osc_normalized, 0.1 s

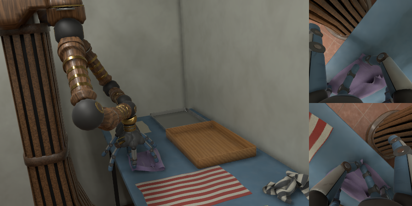R 298 -248 36, 0 0 -100, 0 100 0, 0, tips 0 -9 180, 115 0 177, 1 10 181, -115 0 177. L 307 -73 26, 0 0 -100, 0 100 0, 19, tips 0 21 177, 141 0 162, 0 -18 176, -144 0 160. Base. Camera 98 -1669 725, 22 94 -26, 97 -25 -8

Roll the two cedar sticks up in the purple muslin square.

[0.000, 0.000, 0.000, 0.000, 0.000, 0.000, 1.00, 0.000, 0.000, 0.000, 0.000, 0.000, 0.000, 0.000, 0.000, 0.000, 0.000, 0.000, 0.000, -0.002, -0.001, -0.017, 0.000, 0.000, 0.000, 0.78, 0.000, 0.045, 0.021, 0.058, 0.000, -0.046, 0.000, -0.073, 0.039, -0.051, 0.000, -0.043, 0.000, 0.000, 0.000]
